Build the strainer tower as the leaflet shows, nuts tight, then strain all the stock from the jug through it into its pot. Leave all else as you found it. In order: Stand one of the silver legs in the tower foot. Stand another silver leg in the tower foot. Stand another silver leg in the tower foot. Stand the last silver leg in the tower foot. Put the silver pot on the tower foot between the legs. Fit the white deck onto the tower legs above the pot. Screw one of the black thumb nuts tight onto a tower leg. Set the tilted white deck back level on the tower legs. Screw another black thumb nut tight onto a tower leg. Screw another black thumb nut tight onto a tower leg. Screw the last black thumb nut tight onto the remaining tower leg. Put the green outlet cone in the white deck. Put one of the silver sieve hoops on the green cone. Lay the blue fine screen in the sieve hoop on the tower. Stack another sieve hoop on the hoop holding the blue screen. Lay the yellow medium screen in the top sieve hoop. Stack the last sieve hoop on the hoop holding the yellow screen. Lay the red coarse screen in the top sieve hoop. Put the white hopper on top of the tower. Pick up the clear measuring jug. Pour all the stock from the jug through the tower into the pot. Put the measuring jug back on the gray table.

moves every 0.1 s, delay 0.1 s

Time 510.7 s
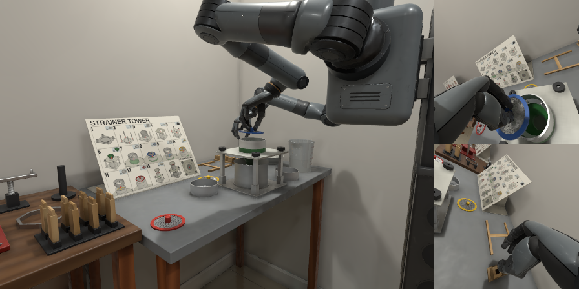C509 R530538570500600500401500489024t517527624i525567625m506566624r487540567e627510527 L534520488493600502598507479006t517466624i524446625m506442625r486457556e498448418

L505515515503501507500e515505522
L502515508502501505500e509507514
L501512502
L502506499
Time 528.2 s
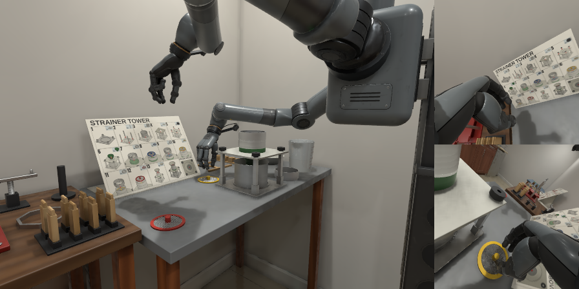C509 R489561508500600500442500418031t516523624i526571625m506570624r487540567e587511512 L460494457500600500593500463023t517473624i525434625m506433624r487460567e495441355

R496515494
R499517498
R500517500
R500514500
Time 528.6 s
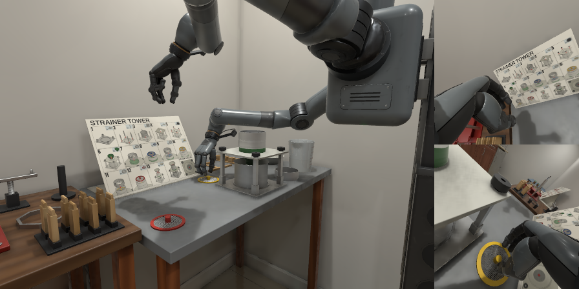C509 R488568506500600500442500419031t516523624i526571625m506570624r487540567e585512509 L460494457500600500593500463023t517473624i525434625m506433624r487460567e495441355

R500508500 L500500500
hold
hold
hold
R500501500
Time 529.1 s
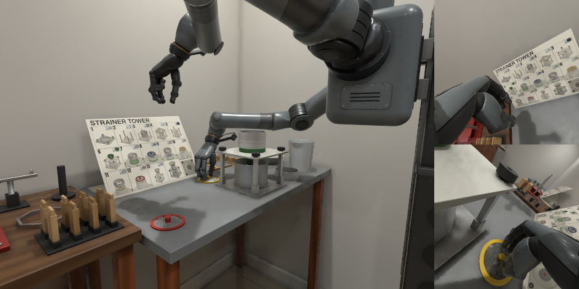C509 R488571506500600500442500418031t516523624i526571625m506570624r487540567e584512508 L460494457500600500593500463023t517473624i525434625m506433624r487460567e495441356

R500503500
R500504500
R500505500
R500505500
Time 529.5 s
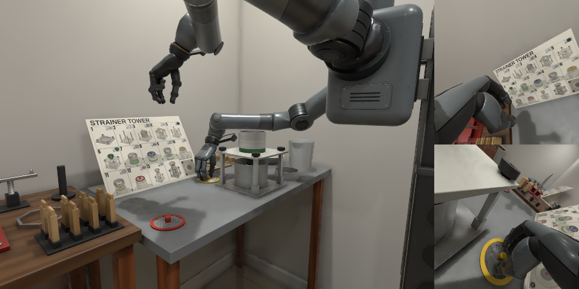C509 R487572506500600500442500418031t516523624i526570624m506570624r487540567e584512507 L460494457500600500593500463023t517473624i525434625m506433624r487460567e495441356

R501500500
hold
hold
hold
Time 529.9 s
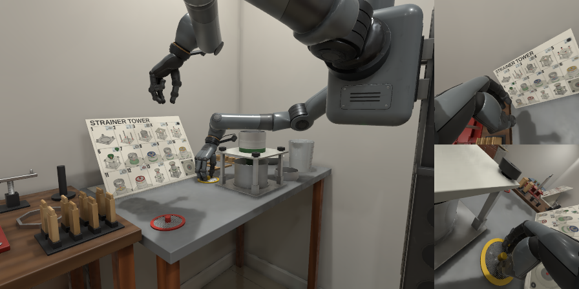C509 R488572506500600500442500418031t516523624i526571625m506570624r487540567e584512507 L460494457500600500593500463023t517473624i525434625m506433624r487460567e495441356

R500500500
hold
hold
R500499500
R500498500
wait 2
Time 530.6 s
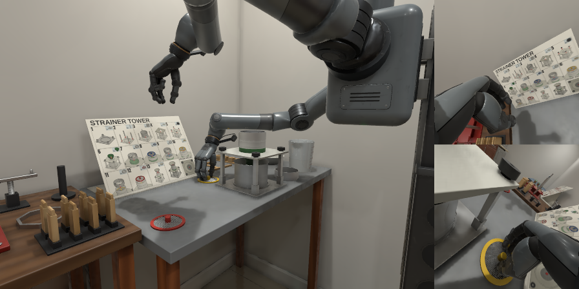C509 R488572506500600500442500418031t516523624i526571625m506570624r487540567e584512507 L460494457500600500593500463023t517473624i525434625m506433624r487460567e495441356

hold
Rt500507500i500495500m500495500
R500501500
Rt500506500i500495500m500495500
Rt500505500i500495500m500495500
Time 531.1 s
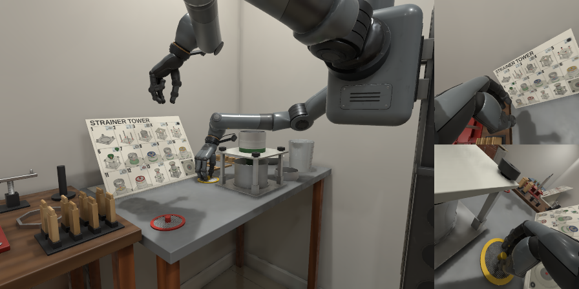C509 R488572507500600500442500419022t516528624i525567625m506566624r487540567e584512507 L460494457500600500593500463023t517473624i525434625m506433624r487460567e495441356

Rt500505500i500495500m500495500
Rt500505500i500495500m500495500
Rt500505500i500495500m500495500
Rt500501500i500499500m500495500
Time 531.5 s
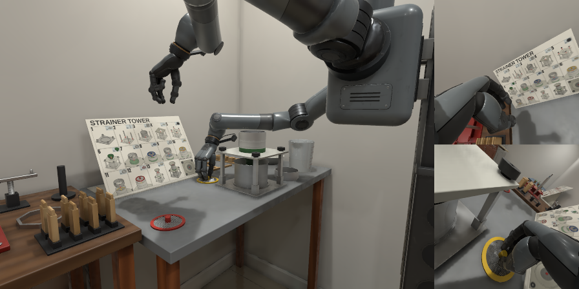C509 R487572506500600500442500419012t516533624i525562625m506560625r487540567e584512507 L460494457500600500593500463023t517473624i525434625m506433624r487460567e495441356

Rm500495500
Rm500495500
Rm500495500
Rt501506498i500497499m500499499
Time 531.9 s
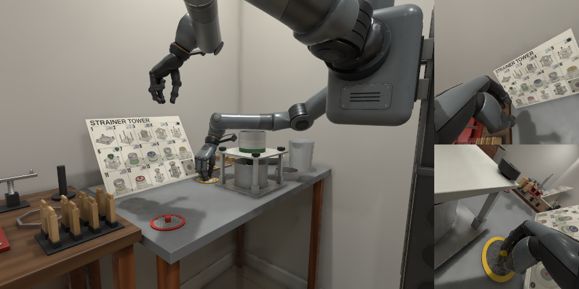C509 R487572506500600500442500419009t516533624i525562625m506555625r487540567e584512507 L460494457500600500593500463023t517473624i525434625m506433624r487460567e495441356

Rt501512496i499494498m500498498r500501498
Rt502517494i499491497m500496496r500500497
Rt502514496m500496498
Rt502510497i499492498m500498499r500500497
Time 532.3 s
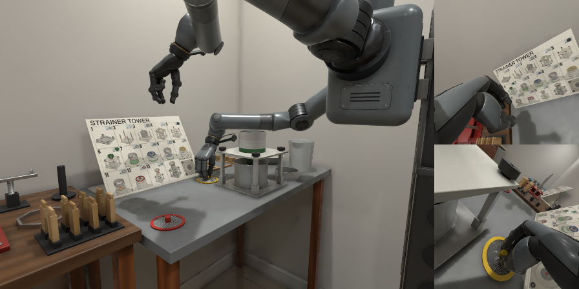C509 R487572506500600500442500419004t516536623i525562625m506552623r487540564e584512507 L460494457500600500593500463023t517473624i525434625m506433624r487460567e495441356

R500499500r500500497
R500491500t502510497r500500497
R500481500i499491497m500500501r500500497
R500473501
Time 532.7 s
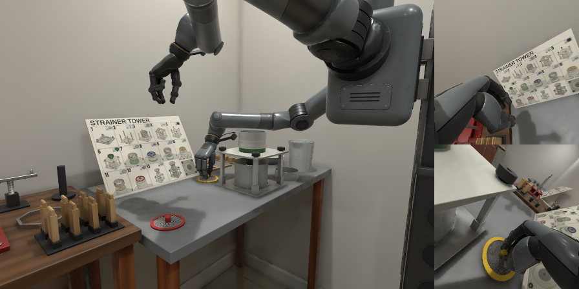C509 R487569506500600500442500418004t516536623i525562625m506552623r487540561e584512508 L460494457500600500593500463023t517473624i525434625m506433624r487460567e495441356

R500465501499499500500r500501497
R500458500
R502453499500499500500
R504450498500499500500t502512497i499490497m500499499r500501499
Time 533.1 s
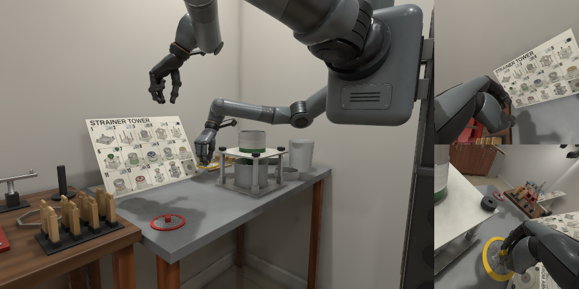C509 R488553507500600500443500418004t516536623i525562625m506552624r487541558e586510511 L460494457500600500593500463023t517473624i525434625m506433624r487460567e495441356

R506450499500499500500t503513496i499489497
R509451498500499500500t503515495i499488496m500498498r500501499
R513454497499498500500t503514495r500501499
R519456495t503515495i499487496m500497499
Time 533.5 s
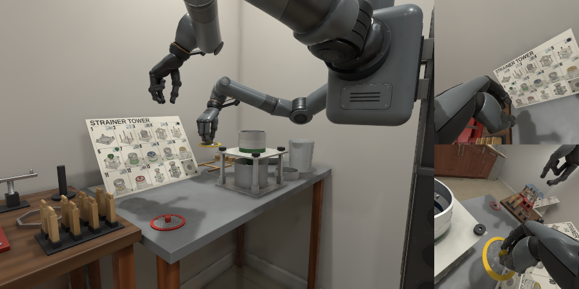C509 R491532506499600500444500417004t516537623i525562625m506552623r487542557e587506516 L460494457500600501593500463023t517473624i525434625m506433624r487460567e495441356

R526459493
R534468489500499499500
R539475487500498499500
R539482487
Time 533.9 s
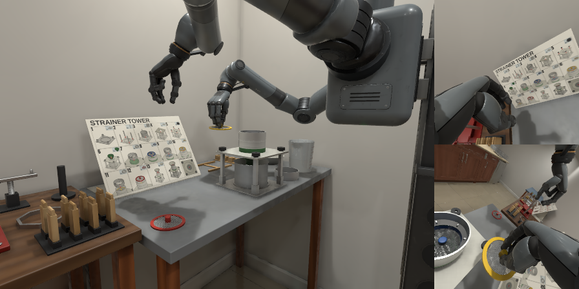C509 R504515502499600500446500416003t516537623i525562625m506551623r486543556e593506520 L460494457500600501593500463023t517473624i525434625m506433624r487460567e495441356

R536488487499499499500i499486495m500499500
R528492489499499499500e519505505
R518494492e515499507
R509497496e509497506
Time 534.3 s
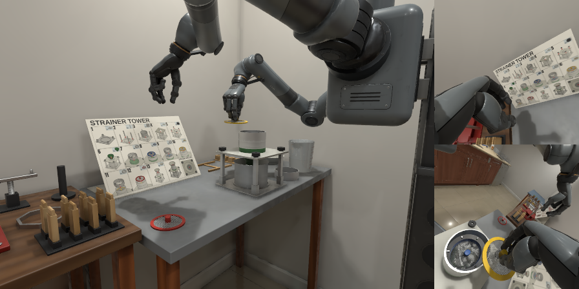C509 R518510497499600500447500415003t516537623i525562625m506550623r486543556e603509523 L460494457500600501593500463023t517473624i525434625m506433624r487460567e495441356

Rt503510497i499488496m500502501
hold
hold
hold
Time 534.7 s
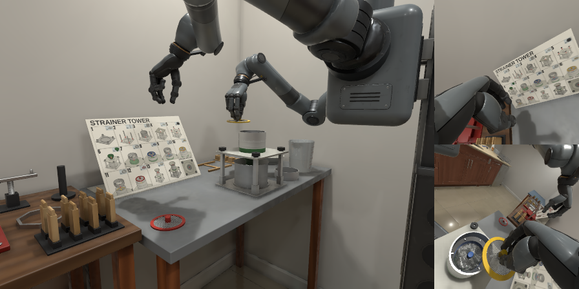C509 R519510496500600500447500415004t516537623i525562625m506551623r486543556e605508525 L460494457500600500593500463023t517473624i525434625m506433624r487460567e495441356

R510502495497500502500
R520504491495500503500
R524504490494500504500
R523505490494500504500
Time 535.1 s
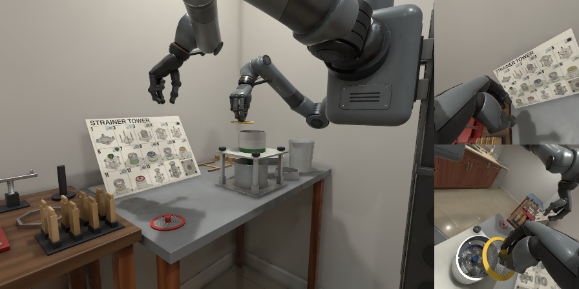C509 R525511494497600495447494415004t516537623i525562625m506551623r486543556e610512524 L460494457500600501593500463023t517473624i525434625m506433624r487460567e495441355

R520512491493500504500
R515518493493500504500
R508517496
R503512499
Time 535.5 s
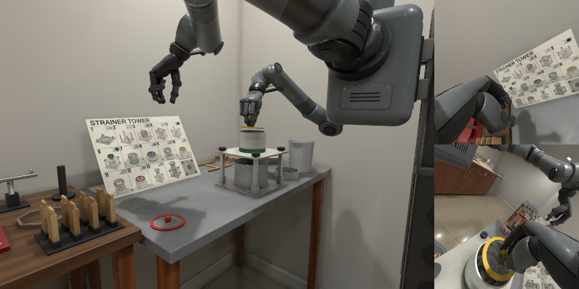C509 R532517490490598485448482416004t516537623i525562625m506551623r486543556e622519520 L460494457500600501593500463023t517473624i525434625m506433624r487460567e495441356

R502507502499499500500
R502503504500500500500
R501502502503500498500
R500503499506500496500
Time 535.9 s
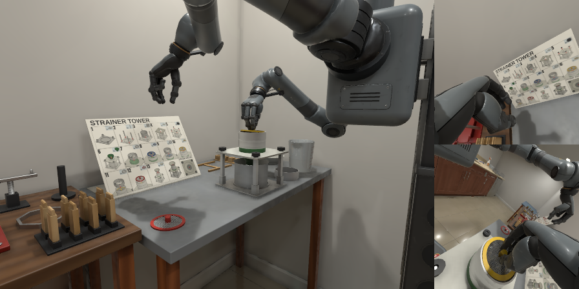C509 R533519491491598485448482416004t516537623i525562625m506551623r486543556e624521519 L460494457500600500593500463023t517473624i525434625m506433624r487460567e495441356

R498503498509500495500
R498504497509500494500
R498507497506500496500t502510497m500502501
R500510499
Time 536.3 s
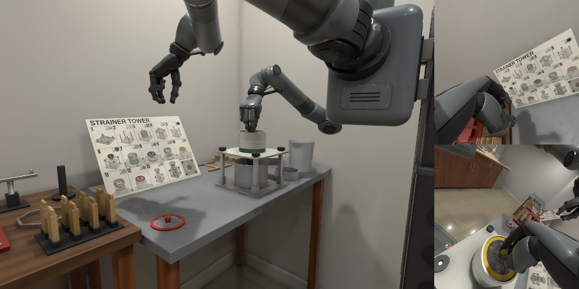C509 R533521490498600497448496415004t516537623i525562625m506551623r486543556e621518521 L460494457500600500593500463023t517473624i525434625m506433624r487460567e495441356

R501510500
R500510500
R500506499
R500502499
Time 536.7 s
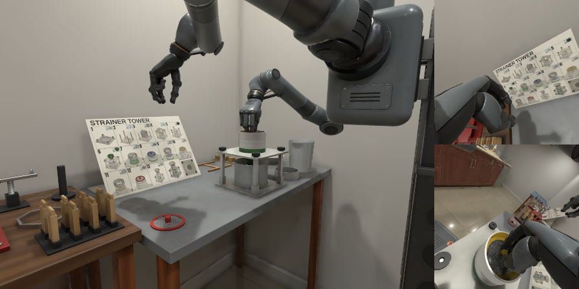C509 R533526490499600498447497415004t516537623i525562625m506552624r486543556e622518521 L460494457500600500593500463023t517473624i525434625m506433624r487460567e495441355

Rt503511497
hold
Rt503513496i499487496
Rt503514495m500501500
Rt503515495i499486495m500499500
hold
hold
R500501500
R500502500
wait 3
R500500500
hold
hold
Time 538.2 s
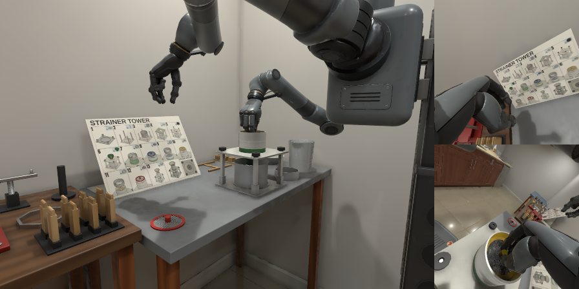C509 R533526490499600498447497415003t516537623i525562625m506551624r486543556e622518520 L460494457500600500593500463023t517473624i525434625m506433624r487460567e495441356

Rt504515495m500501500
hold
R500500500
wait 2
Rt503510497i499490497
Rt501503499i500497499
Rt500499500i500501500
Rt500499500i500501500m500502500
Rt500498500i500502500m500503500
Rt500498500i500502500m500504500
Rt500493500i501505500m500510501r500499502
Rt501489500i501507500m500516501r500499505
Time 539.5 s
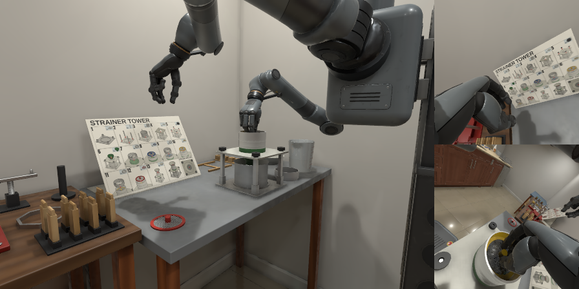C509 R533526490499600498448497415010t516534624i525565625m506555623r486543556e622518521 L460494457500600500593500463023t517473624i525434625m506433624r487460567e495441356

Rt501489500i500504500m500513501r500499505
Rt501491499i500499499m500506500r500499505
Rr500499505
Rt501500500m500499500r500499505
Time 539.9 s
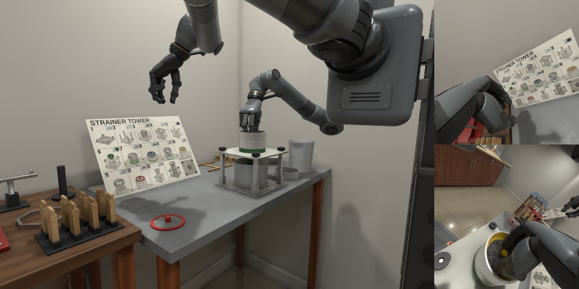C509 R533526490499600498448497415030t517522623i526569625m506568624r487541562e622518521 L460494457500600500593500463023t517473624i525434625m506433624r487460567e495441356

R500497500t500504501
R500488500
R500479500
R500475500
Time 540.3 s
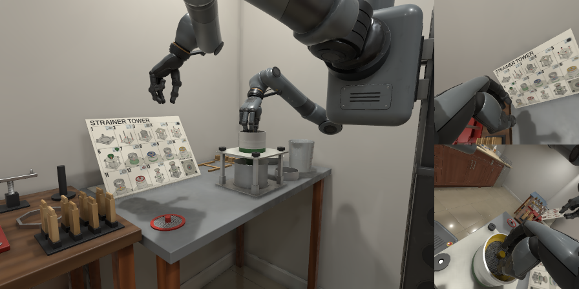C509 R533522490498600498448497415026t517525624i525568625m506568624r487540566e621518521 L460494457500600500593500463023t517473624i525434625m506433624r487460567e495441356

R499476502500501500500
R497484510500504500500
R496493519500508500500
R497500529500512500500
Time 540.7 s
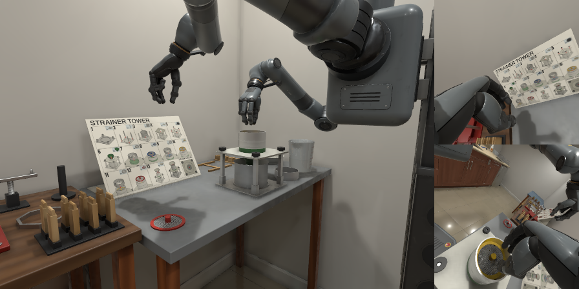C509 R532514493498600498444497417026t517526624i525568625m506568624r487540567e618514524 L460494457500600501593500463023t517473624i525434625m506433624r487460567e495441356

R500505536501515499500
R505511538501517499500
R512517536501518500500
R519522530501519500500
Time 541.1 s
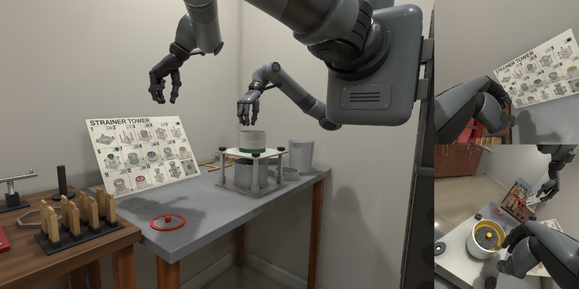C509 R533517508499600499426498432026t517526624i525568625m506568624r487540567e624514525 L460494457500600501593500463023t517473624i525434625m506433624r487460567e495441355

R525526522501519500500e539513485
R528529513501518499500e541515480
R529531507501518499500
R529532502501518499500
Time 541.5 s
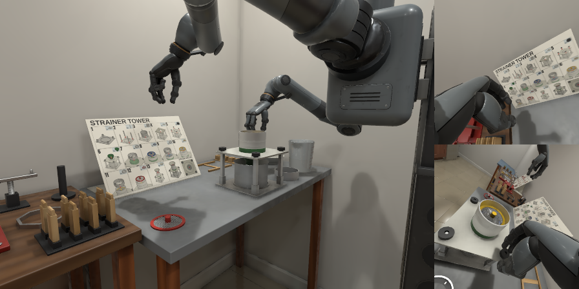C509 R543529517499600499410499456026t517526624i525568624m506568624r487540567e641519519 L460494457500600501593500463023t517473624i525434625m506433624r487460567e495441355

R528534498501518499500
R526536495501517499500
R522536494500517500500
R517535495500517500500
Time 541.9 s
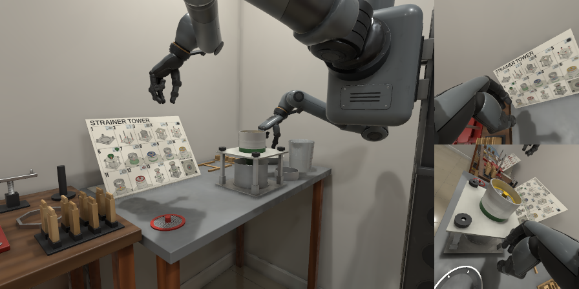C509 R555544516500600500402500482026t517526624i525568624m506568624r487540567e659523506 L460494457500600501593500463023t517473624i525434625m506433624r487460567e495441356

R512533496501515499500e516508469
R506526497501511499500e508508477
R503519498500507499500
R501510499
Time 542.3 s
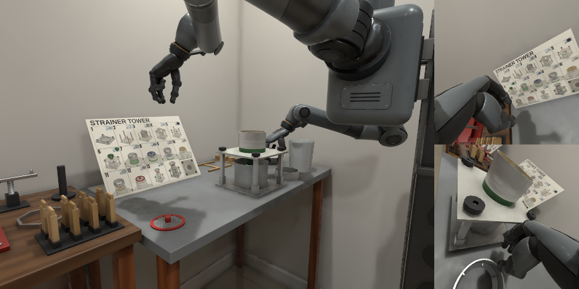C509 R559557515500600500400500503026t517526624i525568624m506568624r487540567e667526493 L460494457500600500593500463023t517473624i525434625m506433624r487460567e495441356

R500502500500501500500
hold
hold
R500500500
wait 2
R500501500
